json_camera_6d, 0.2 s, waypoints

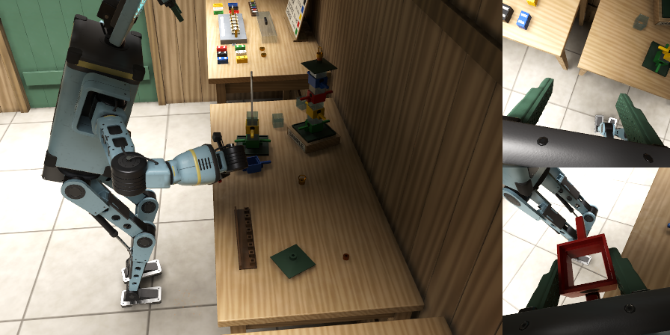R -152 6 1609, -50 15 86, 76 -41 51, 55. L -309 -656 2070, 44 65 62, 21 59 -78, 80. Base. Camera 1968, -1 -79 -61
{"right": {"position": [-0.152, 0.006, 1.609], "rotation": [-0.426, -0.901, -0.086, 0.757, -0.407, 0.511], "gripper": 0.055}, "left": {"position": [-0.309, -0.656, 2.070], "rotation": [0.872, -0.472, -0.127, 0.208, 0.593, -0.778], "gripper": 0.080}, "base": [0.000, 0.000, 0.000]}

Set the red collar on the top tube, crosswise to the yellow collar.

{"right": {"position": [-0.151, 0.006, 1.609], "rotation": [-0.424, -0.902, -0.086, 0.758, -0.405, 0.511], "gripper": 0.046}, "left": {"position": [-0.309, -0.656, 2.070], "rotation": [0.872, -0.472, -0.127, 0.207, 0.593, -0.778], "gripper": 0.080}, "base": [-0.005, 0.029, -0.037]}
